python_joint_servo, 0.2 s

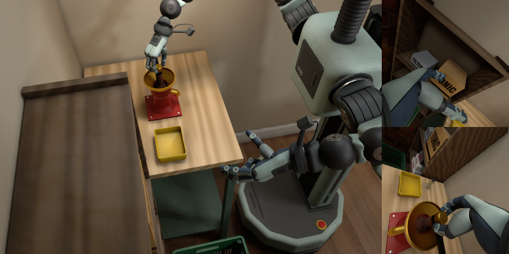R joints 144 27 12 96 0 -25 -53, 567 -212 1007, 0 0 -100, 76 65 0, 28, tips 14 19 104, 20 60 105, 4 60 105, -8 36 47. L joints 157 94 72 128 68 -2 35, 451 311 1198, 57 -79 -22, -71 -61 35, 81, tips 13 11 103, 20 -89 104, 5 -89 105, -9 -33 56. Torso joints 700. Base. Camera 623 716 1833, -11 -61 -78, -98 20 -2
right.servo_j([2.514, 0.468, 0.208, 1.670, -0.005, -0.437, -0.918])
right.gripper.move(0.028)
right.move_thumb(0.014, 0.019, 0.104)
right.move_index(0.020, 0.060, 0.105)
right.move_middle(0.004, 0.060, 0.105)
right.move_ring(-0.008, 0.036, 0.047)
left.servo_j([2.744, 1.642, 1.255, 2.241, 1.185, -0.043, 0.606])
left.gripper.move(0.081)
left.move_thumb(0.013, 0.011, 0.103)
left.move_index(0.020, -0.089, 0.104)
left.move_middle(0.005, -0.089, 0.105)
left.move_ring(-0.009, -0.033, 0.056)
torso.move(0.700)
base.move(0.000, 0.000, 0.000)

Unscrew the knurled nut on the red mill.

right.servo_j([2.575, 0.373, 0.253, 1.807, 0.235, -0.165, -0.473])
right.gripper.move(0.030)
right.move_index(0.020, 0.061, 0.105)
right.move_middle(0.004, 0.061, 0.105)
right.move_ring(-0.008, 0.035, 0.048)
left.servo_j([2.743, 1.642, 1.254, 2.240, 1.184, -0.043, 0.605])
left.move_thumb(0.013, 0.010, 0.103)
